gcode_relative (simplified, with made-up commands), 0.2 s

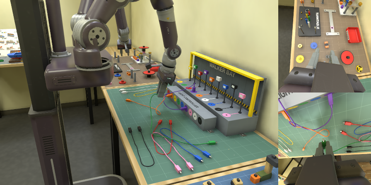R 374 -57 116, -17 17 -97, -8 -98 -15, 12. L 346 559 186, 16 60 -78, 97 -23 3, 36. Base. Camera -2 -980 531, 26 89 -38, 96 -28 -1

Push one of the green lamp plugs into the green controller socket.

T1 G91 G1 X29.2 Y29.2 Z-17.2 A-5.5 B-5.2 C2.1 S0.0
